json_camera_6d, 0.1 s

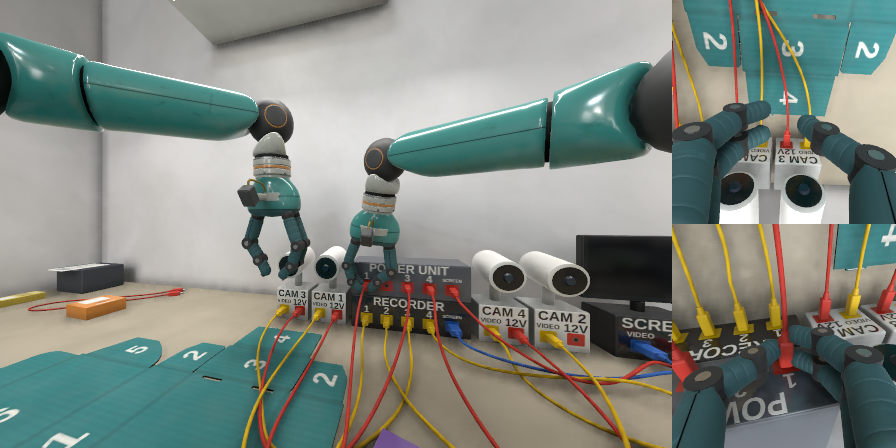R 59 118 439, -10 96 25, -95 -17 25, 5, tips 0 -10 144, 12 11 146, -12 12 146. L -100 73 376, 2 100 8, -97 0 25, 22, tips 0 20 146, 12 -19 147, -12 -19 147. Base. Head 7 0. Camera 1064, 0 -100 0
{"right": {"position": [0.059, 0.118, 0.439], "rotation": [-0.282, 0.213, -0.936, -0.954, -0.167, 0.249], "gripper": 0.005, "thumb": [0.000, -0.010, 0.144], "index": [0.012, 0.011, 0.146], "middle": [-0.012, 0.012, 0.146]}, "left": {"position": [-0.100, 0.073, 0.376], "rotation": [-0.251, 0.077, -0.965, -0.968, -0.004, 0.251], "gripper": 0.022, "thumb": [0.000, 0.020, 0.146], "index": [0.012, -0.019, 0.147], "middle": [-0.012, -0.019, 0.147]}, "base": [0.000, 0.000, 0.000], "head": [0.119, 0.001]}

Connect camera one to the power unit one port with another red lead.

{"right": {"position": [0.064, 0.117, 0.451], "rotation": [-0.288, 0.225, -0.931, -0.952, -0.169, 0.254], "gripper": 0.000, "thumb": [0.000, 0.017, 0.128], "index": [0.012, -0.012, 0.134], "middle": [-0.012, -0.011, 0.135]}, "left": {"position": [-0.100, 0.074, 0.377], "rotation": [-0.251, 0.075, -0.965, -0.968, -0.004, 0.251], "gripper": 0.021, "thumb": [0.000, 0.020, 0.146], "index": [0.012, -0.019, 0.146], "middle": [-0.012, -0.019, 0.147]}, "base": [0.000, 0.000, 0.000], "head": [0.119, 0.001]}
